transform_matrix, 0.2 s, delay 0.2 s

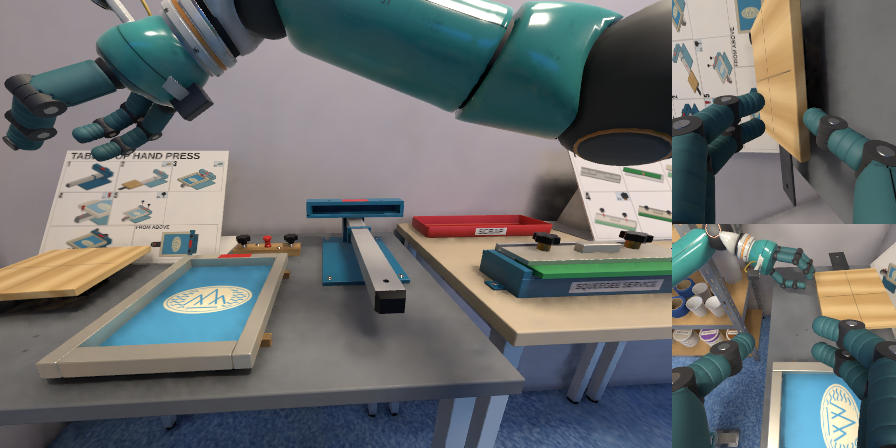R 446 239 1087, -5 83 -55, 100 6 -1, 45, tips 0 -32 145, 12 30 146, -12 30 146. L 481 524 902, 89 -25 -38, -36 11 -93, 30, tips 0 24 146, 12 -23 147, -12 -23 147. Base. Camera 201 -5 1070, 96 -5 -29, -5 -100 0
right matrix: -0.025 0.998 -0.054 0.446 0.550 0.059 0.833 0.239 0.835 -0.009 -0.550 1.087; gripper: 0.045; thumb: 0.000 -0.032 0.145; index: 0.012 0.030 0.146; middle: -0.012 0.030 0.146
left matrix: -0.278 -0.360 0.891 0.481 -0.961 0.111 -0.254 0.524 -0.007 -0.926 -0.377 0.902; gripper: 0.030; thumb: 0.000 0.024 0.146; index: 0.012 -0.023 0.147; middle: -0.012 -0.023 0.147
base: 0.000 0.000 0.000

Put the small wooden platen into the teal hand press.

right matrix: -0.026 0.998 -0.055 0.446 0.549 0.060 0.833 0.239 0.835 -0.009 -0.550 1.087; thumb: 0.000 -0.031 0.145; index: 0.012 0.031 0.146; middle: -0.012 0.031 0.146
left matrix: -0.301 -0.358 0.884 0.499 -0.954 0.119 -0.276 0.536 -0.007 -0.926 -0.377 0.872
